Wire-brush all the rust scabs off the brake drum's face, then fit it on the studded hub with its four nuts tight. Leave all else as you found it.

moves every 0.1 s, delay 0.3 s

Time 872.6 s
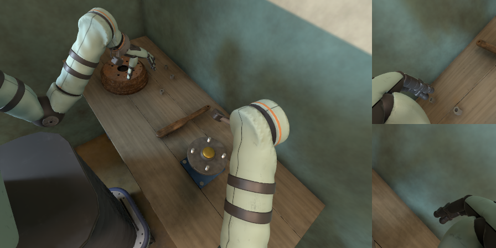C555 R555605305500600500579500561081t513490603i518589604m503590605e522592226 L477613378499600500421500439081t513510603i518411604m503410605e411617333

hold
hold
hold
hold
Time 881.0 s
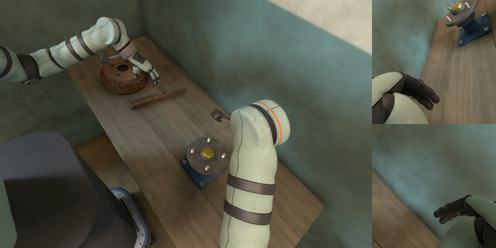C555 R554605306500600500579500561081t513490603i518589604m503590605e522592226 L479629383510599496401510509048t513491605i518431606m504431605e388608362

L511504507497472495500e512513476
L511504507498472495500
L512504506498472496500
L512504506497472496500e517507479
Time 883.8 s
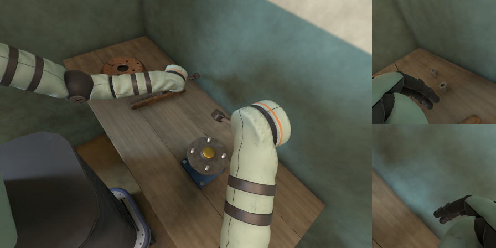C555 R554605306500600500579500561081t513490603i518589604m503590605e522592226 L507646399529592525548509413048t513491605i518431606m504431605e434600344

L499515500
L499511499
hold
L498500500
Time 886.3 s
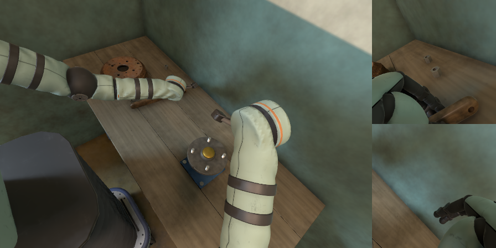C555 R554605306500600500579500561081t513490603i518589604m503590605e522592226 L507655399529593525548509413010t513475605i518452606m504452605e437598344

Lm502514493
Li498528483
hold
hold
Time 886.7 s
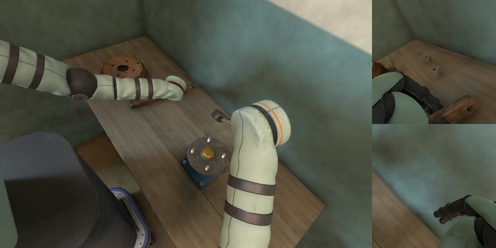C555 R554605306500600500579500561081t513490603i518589604m503590605e522592226 L507655399529593525548509413008t513472604i518453606m503452605e437598344

L500497490499500499500
L501497481498500498500
L502497476497500498500
L503497473497500498500
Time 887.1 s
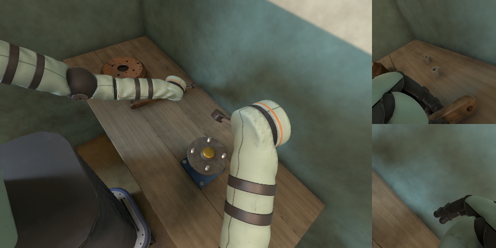C555 R554605306500600500579500561081t513490603i518589604m503590605e522592226 L507655398529593524548508412007t512472604i517453606m501452605e436599343

L503497473497500498500e499505491
L503496474496500498500e498503495
L501496480493500497500e495504499
L500496486490500494500e493505503
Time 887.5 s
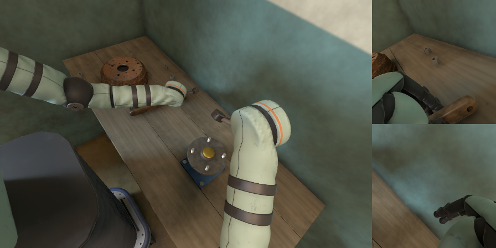C555 R554605306500600500579500561081t513490603i518589604m503590605e522592226 L509655386532593520548502412007t512472604i517453606m501452605e434603338

L499496488487500492500t506461477m503515492e492506503
L499496488485500492500
L499496489485500492500
L499495490485500491500
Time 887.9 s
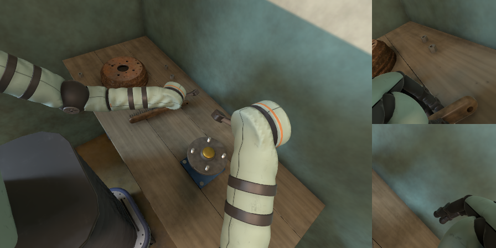C555 R554605306500600500579500561081t513490603i518589604m503590605e522592226 L509653378541591504547483413007t512473604i517453606m501452605e430606338

L499496492485500491500
L498496495485500492500
L497497498485500492500
L497498501485500491500e494502507
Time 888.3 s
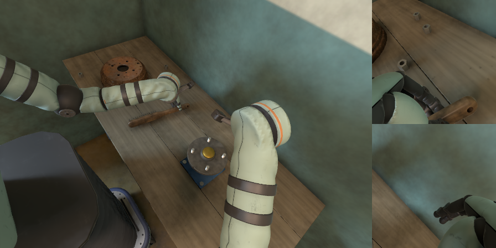C555 R554605306500600500579500561081t513490603i518589604m503590605e522592226 L510652373552584484543458420007t512473604i517453606m502452605e427608337

L497498503485500491500e492500513
L497497504485500491500e491499517
L497498504485500492500e491498518
L496499504485500492500e491498518
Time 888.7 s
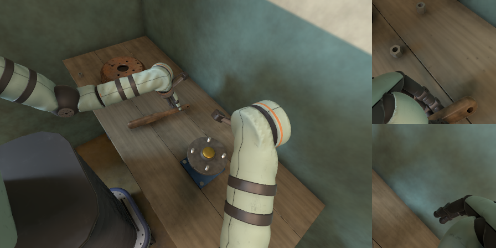C555 R554605306500600500579500561081t513490603i518589604m503590605e522592226 L509651373562571465536436433007t512473604i517453606m502452605e423610339

L496498503484500491500e491497517
L496498503484500491500e491496517
L497499503485500491500e492495517
L497500503485500492500
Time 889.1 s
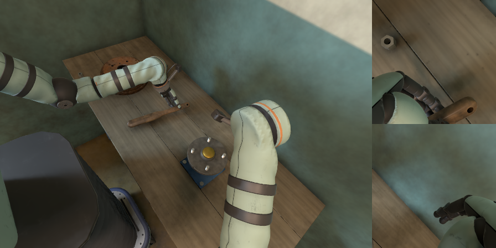C555 R554605306500600500579500561081t513490603i518589604m503590605e522592226 L509651374568555452529420448007t512473604i517453606m502452605e419609346

L497500504485500492500e498495510
L497500503485500491500e500495508
L497499503486500491500
L498500502486500492500m503516491
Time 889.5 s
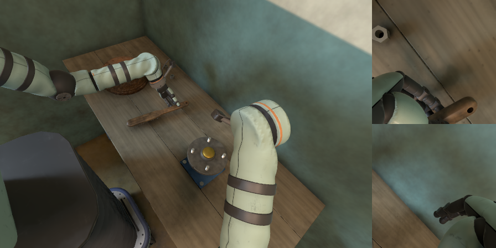C555 R554605306500600500579500561081t513490603i518589604m503590605e522592226 L508651375574531441516406471007t512473604i517453606m502452605e417607352

L498500501488500493500
L498499500491499495500
L498499500494499497500
L498499500496500498500
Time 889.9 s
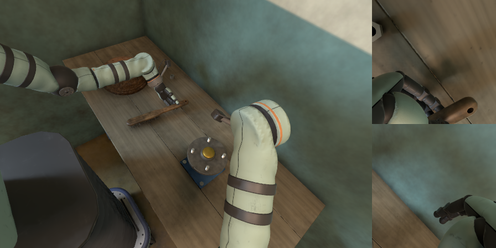C555 R554605306500600500579500561081t513490603i518589604m503590605e522592226 L508651376577512437506401489007t512473604i517453606m502452605e418605354

hold
hold
L500499499505500503500t504469486i499522489m502512494
L500500498509500505500t501489496i499508497m501504498
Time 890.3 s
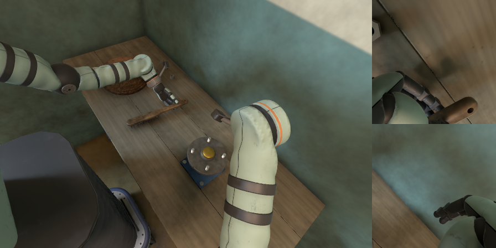C555 R554605306500600500579500561081t513490603i518589604m503590605e522592226 L507651377577505437503400495007t512473604i517453606m502452605e419604355

L499500498506500503500t500501500i500499500m499500500
L499499499502500501500t500501500m499499500
Lt500501500i501498500m499498500
Lt500501500i500498500m500497500
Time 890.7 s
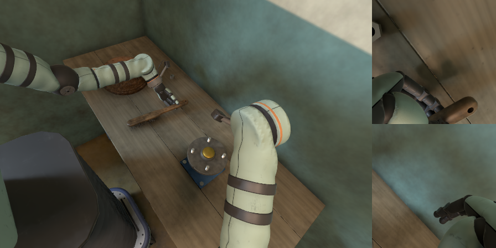C555 R554605306500600500579500561081t513490603i518589604m503590605e522592226 L508651376577513438507401487010t512475605i517452606m503452606e418606354

Lt500504499i500494499m500494499
Lt501504499i500494499m500492499
Lt501501500m501491500
Lt501499500i500498500m501490501
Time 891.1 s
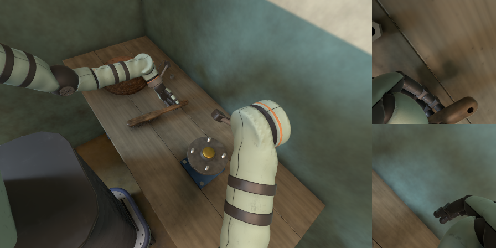C555 R554605306500600500579500561081t513490603i518589604m503590605e522592226 L508651376577514438507401487015t512477605i517449606m502451605e418605354

L498501500501500500500t500501500i500497500m501487501
L498501501506500503500t500507500i500491500m502480500
L498501501511500506500t500510500i500489500m502476500
L498501501514501507500m503475499
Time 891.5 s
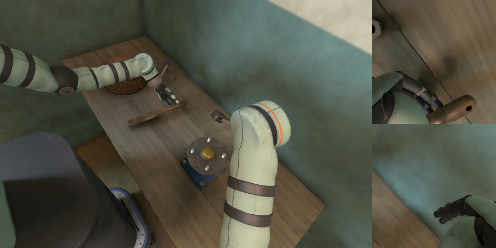C555 R554605306500600500579500561081t513490603i518589604m503590605e522592226 L508651376577515438508401486020t512478604i518444605m503448604e418606354

L498501500514501508500m503477499
L498502500514500508500m502481498
L498501500514500507500m501485499
L498500499514500507500m501485500
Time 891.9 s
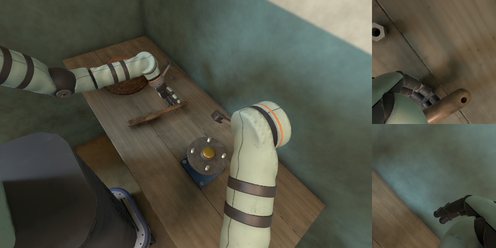C555 R554605306500600500579500561081t513490603i518589604m503590605e522592226 L508650375574535443519407467042t512487604i518434605m505433604e417607353

L499500498514501508500m500486501
L499500498513501508500m499489501
L499499499514500508500m498491501
L500499498514500508500m498495501
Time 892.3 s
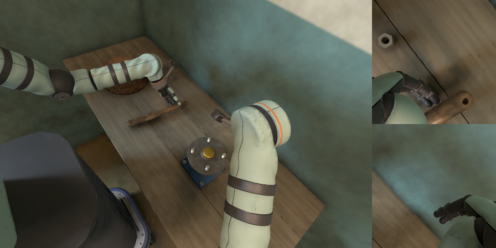C555 R554605306500600500579500561081t513490603i518589604m503590605e522592226 L508651375569555452528419448045t512488604i518433605m506428604e417607352

L500498497514500508500m499498501
L500497497514500508500m498501501
L501497497514500507500m499506501
L501497497514500508500m499510500
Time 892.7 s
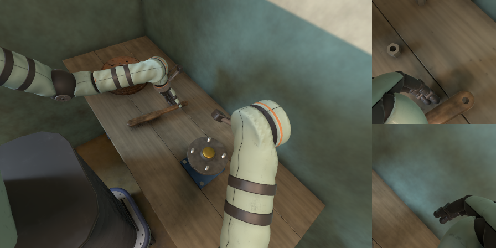C555 R554605306500600500579500561081t513490603i518589604m503590605e522592226 L508651375560573468538438431048t512488604i518433605m504422605e419607350

L500497497513500507500
L500497498508500504500m500506499
hold
Lm500501500
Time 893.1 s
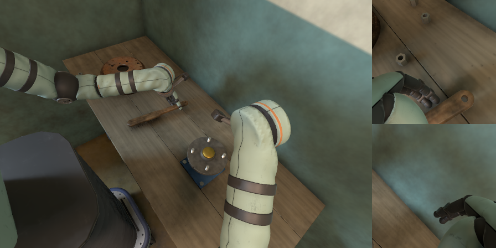C555 R554605306500600500579500561081t513490603i518589604m503590605e522592226 L508651374552584483543457421044t512488604i518433605m503431605e422607348

L499499500500500500500
L498498500t500503500i500497500m500497500
L494491501
L489483502
L485479502500502501500e490503504
